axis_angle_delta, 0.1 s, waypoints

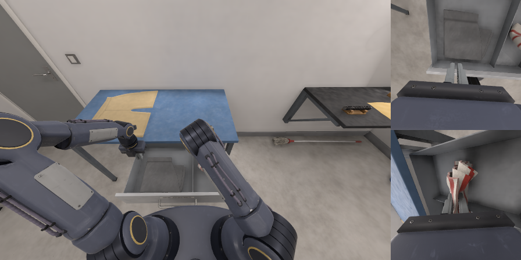R 442 -102 165, 56 0 -83, -83 0 -56, 12. L 411 299 337, 0 0 -100, 0 -100 0, 6. Base. Camera 51 1 961, 66 -1 -75, -1 -100 0

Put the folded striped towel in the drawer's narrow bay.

right position: -0.5 0.0 -0.8; rotation: 0.00 1.00 -0.01 2.2; gripper: 0.7
left position: 0.0 0.0 0.0; rotation: 0.67 -0.67 0.31 0.2; gripper: 0.8
base: -0.1 0.0 0.0
